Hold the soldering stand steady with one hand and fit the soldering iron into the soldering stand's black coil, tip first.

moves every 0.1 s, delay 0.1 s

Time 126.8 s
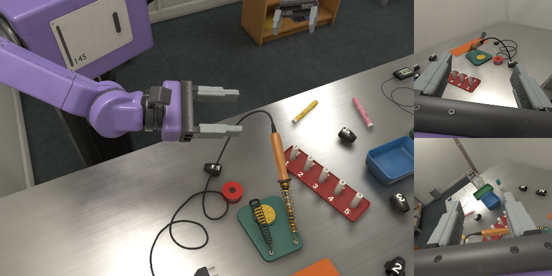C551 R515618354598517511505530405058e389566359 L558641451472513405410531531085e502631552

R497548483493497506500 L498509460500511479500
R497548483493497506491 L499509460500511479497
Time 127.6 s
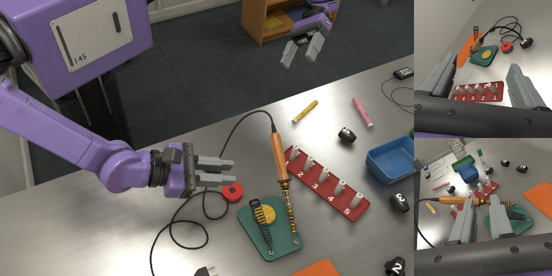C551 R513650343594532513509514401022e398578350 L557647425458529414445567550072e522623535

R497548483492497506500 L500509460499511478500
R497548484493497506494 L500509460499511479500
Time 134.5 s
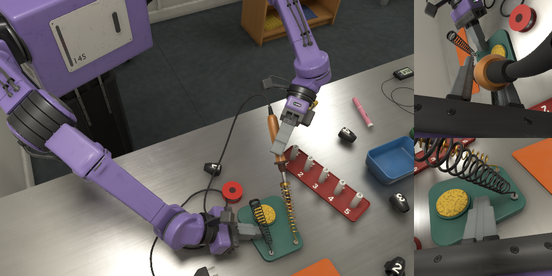C551 R533700336589544513515499401000e428619353 L541670374460556428515582555028e538615490

L491473541
L489472538501500502500
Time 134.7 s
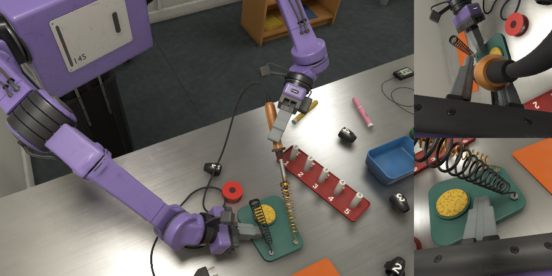C551 R533700336589544513515499401000e428619353 L539666381460556428515582555028e537614497

L483471524503495504500
L476471508505489507500
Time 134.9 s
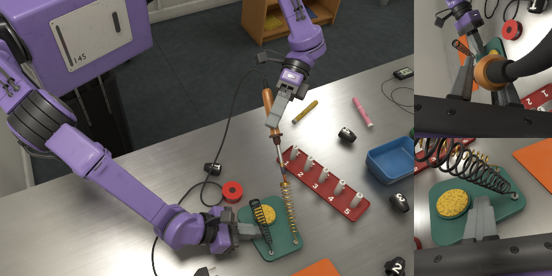C551 R533700336589544513515499401000e428619353 L538662386460556428515582555028e536613505

L471471489507485509500
L469474476509482511500
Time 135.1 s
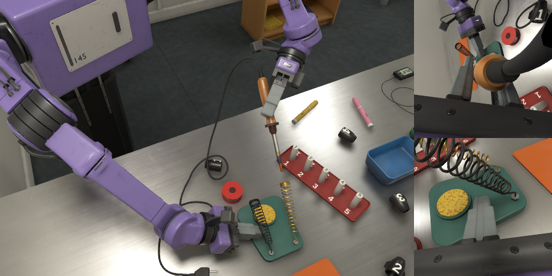C551 R533700336589544513515499401000e428619353 L534656390461557427510581558028e534611510

L470476469509481511500e497468479
L472477466509481511500e495463473
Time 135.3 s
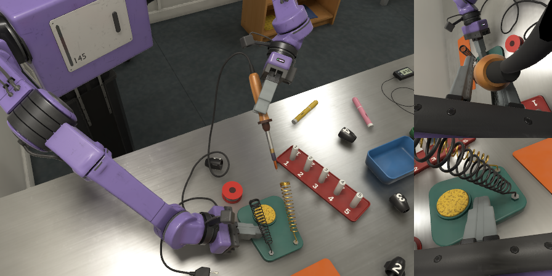C551 R533700336589544513515499401000e428619353 L529652387465558426500578562028e534607509

L474478465508481511500e492459469
L475478465508481511500e487454464
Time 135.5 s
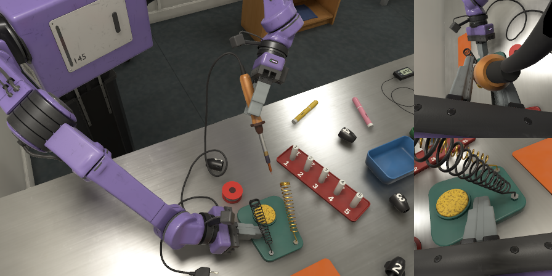C551 R533700336589544513515499401000e428619353 L524648382469560426488575566028e533601505

L476478464508480511500e481450460
L477479462509480510500e475450457
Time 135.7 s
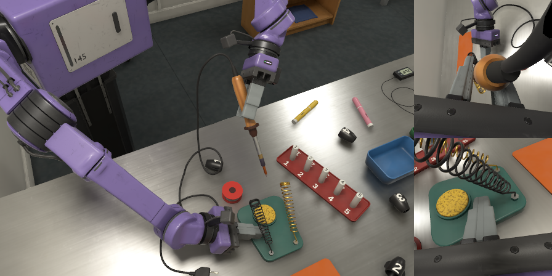C551 R533700336589544513515499401000e428619353 L521645378472561426479571567028e532594499

L480483461508482509500
L483490461507485508500
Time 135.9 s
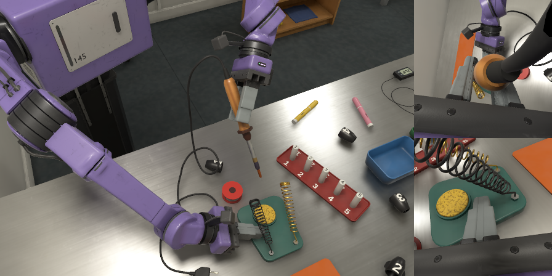C551 R533700336589544513515499401000e428619353 L516641371478564426465565567028e528585492

L489499467504490506500
L495506474
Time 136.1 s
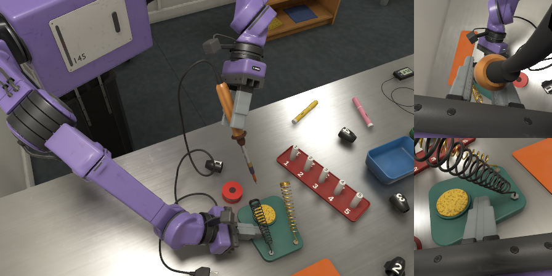C551 R533700336589544513515499401000e428619353 L512638364482566428456560566028e524579485

L499508484
L501505492
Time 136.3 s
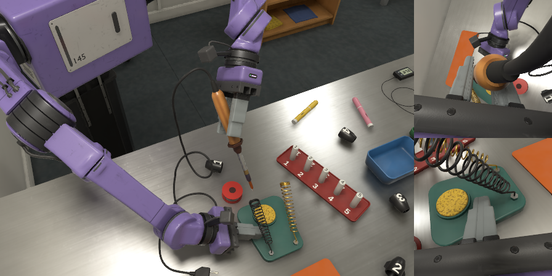C551 R533700336589544513515499401000e428619353 L511639360483567428452558566028e521577479

hold
hold
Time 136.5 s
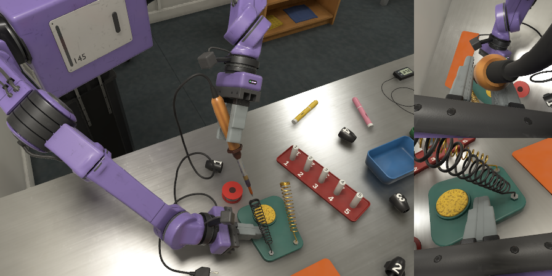C551 R533700336589544513515499401000e428619353 L511640358483567428451558565028e521578477

hold
hold
hold
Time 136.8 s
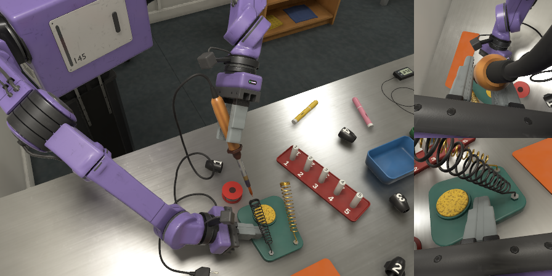C551 R533700336589544513515499401000e428619353 L511640358483567428451558565028e521578477

L504506497500499500500
L506511494
L508517491
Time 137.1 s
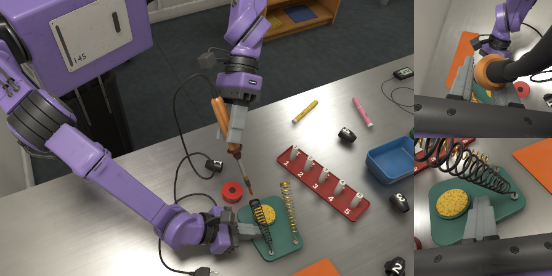C551 R533700336589544513515499401000e428619353 L511640358483567428451558565028e521578477

L509520488
L510524486
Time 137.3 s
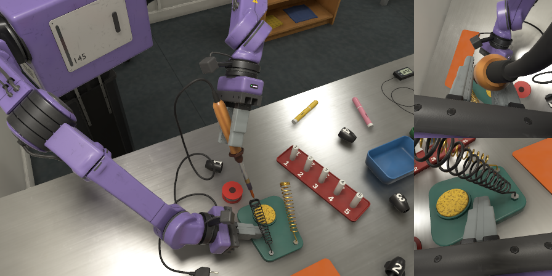C551 R533700336589544513515499401000e428619353 L512643356483567428450558565028e522579475

L512527485
L513529484
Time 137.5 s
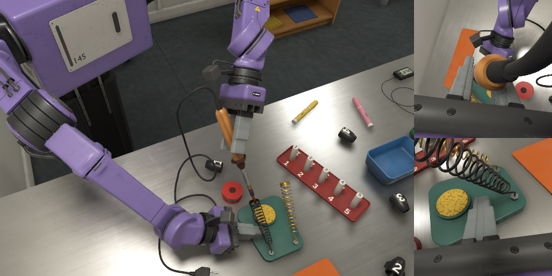C551 R533700336589544513515499401000e428619353 L513646354483567428450558565028e523581473

L514530483
L514530483
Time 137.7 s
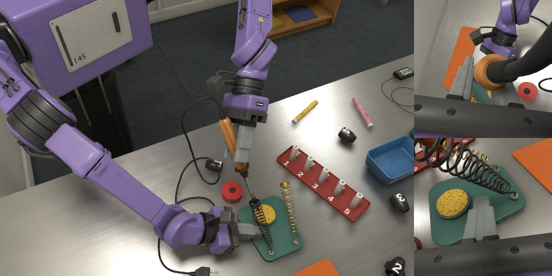C551 R533700336589544513515499401000e428619353 L515651352483567428450558565028e524584470

L514530483
L513528484
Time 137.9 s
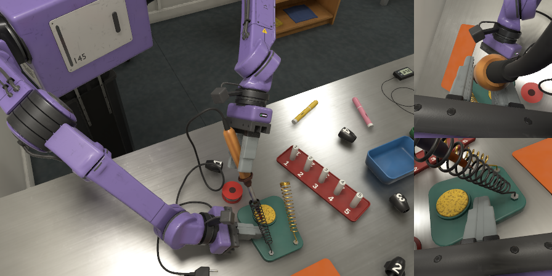C551 R533700336589544513515499401000e428619353 L517656349483567428450558565028e525588467

L511525485
L509520488
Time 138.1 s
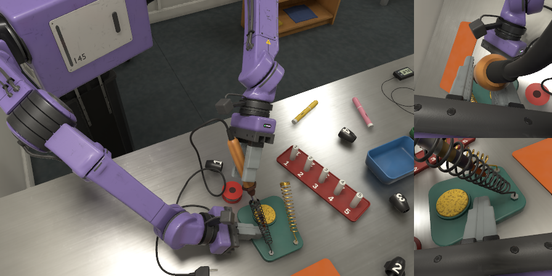C551 R533700336589544513515499401000e428619353 L519659347483567428450558565028e526592464

L507514492e504515494
L505509494
